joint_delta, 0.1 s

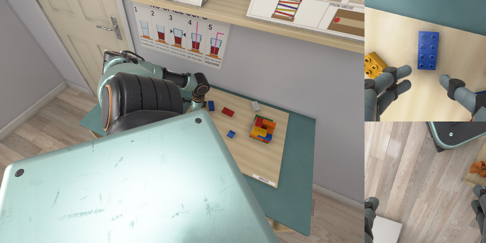R joints -27 19 100 17 -72 -67, 247 -330 745, 0 0 -100, 34 94 0, 126, tips 0 -75 146, 12 74 147, -12 74 147. L joints -28 65 94 63 -64 -122, 310 538 867, 0 0 -100, 58 81 0, 38, tips 0 28 145, 12 -27 146, -12 -27 147. Torso joints 837. Base. Head 71 55. Camera 70 73 1588, 19 53 -83, 94 -33 0

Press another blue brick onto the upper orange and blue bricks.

R503504494506502498500i500500500m500500500 L504497505493492505499t500500500i500500500m500501500 B484517500
